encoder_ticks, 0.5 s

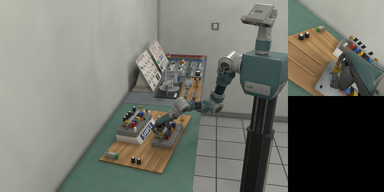R joints -16 19 17 123 -8 -87 55, 365 -397 80, 4 0 -100, 45 -89 2, 18, tips 16 24 106, 18 70 108, 7 45 63, -10 43 56, -22 42 51. Torso joints 843. Base. Camera 1581 572 959, -69 -62 -38, -67 74 -1
1868,2261,2243,3442,1962,1055,2672,18,16,24,106,18,70,108,7,45,63,-10,43,56,-22,42,51,843,0,0,2048

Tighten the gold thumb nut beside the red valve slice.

1697,2439,2306,3433,2317,1349,2375,18,17,24,106,17,70,108,7,44,73,-10,41,63,-22,40,58,842,0,0,2048
